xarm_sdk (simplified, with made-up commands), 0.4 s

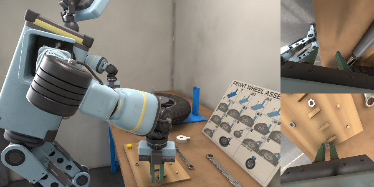R 352 -455 21, 0 0 -100, 93 -36 0, 15. L 317 359 70, -9 -40 -91, 98 -19 -1, 57. Base. Camera 158 -994 449, 25 94 -25, 97 -26 -2
right.set_servo_cartesian([352.4, -454.7, 20.9, 179.9, 0.0, 69.1])
right.set_gripper_position(118)
left.set_servo_cartesian([316.9, 359.5, 70.1, -179.4, 23.9, 79.1])
left.set_gripper_position(440)
base.move(0.0, 0.0, 0.0)

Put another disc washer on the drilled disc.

right.set_servo_cartesian([359.2, -428.4, 51.9, 179.9, 0.0, 71.1])
right.set_gripper_position(91)
left.set_servo_cartesian([317.2, 359.5, 69.9, -179.4, 23.9, 79.1])
base.move(0.1, 0.1, 0.0)
